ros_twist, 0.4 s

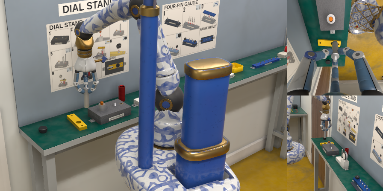R 405 196 165, -1 1 -100, -95 31 1, 16, tips 0 -16 146, 14 8 146, -14 8 146. Base. Camera -1149 717 895, 81 -41 -42, -44 -90 2

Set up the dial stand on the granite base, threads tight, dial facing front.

twist: {linear: {x: 0.077, y: -0.242, z: 0.018}, angular: {x: 0.00, y: 0.00, z: -0.05}}
gripper: {position: 0.001}
thumb: {thumb_x: 0.000, thumb_y: 0.000, thumb_z: 0.000}
index: {index_x: 0.000, index_y: 0.000, index_z: 0.000}
middle: {middle_x: 0.000, middle_y: 0.000, middle_z: 0.000}
cmd_vel: {linear: {x: 0.000, y: 0.000}, angular: {z: 0.000}}
